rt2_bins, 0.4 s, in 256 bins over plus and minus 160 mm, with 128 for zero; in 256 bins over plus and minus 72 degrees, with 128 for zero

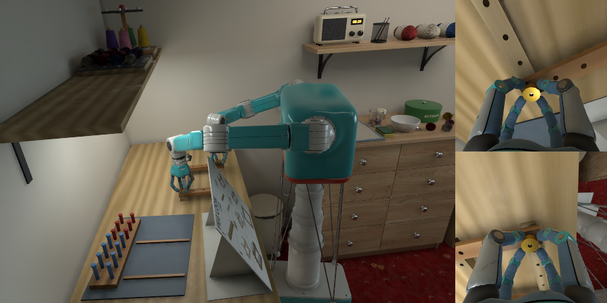R 426 -160 54, -2 1 -100, -70 72 2, 32, tips 0 -23 122, 21 0 122, 0 22 123, -23 0 123. L 557 97 54, 0 0 -100, -86 -51 0, 29, tips 0 22 122, 21 0 123, 0 -21 123, -21 0 123. Base. Camera 212 1232 792, 11 -89 -44, -99 -10 -5

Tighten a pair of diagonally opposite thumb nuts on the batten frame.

0 128 128 128 129 127 209 187 128 128 129 129 128 129 128 128 128 128 128 128 128 128 128 128 128 208 188 128 130 129 129 128 128 128 127 128 127 128 128 128 128 128
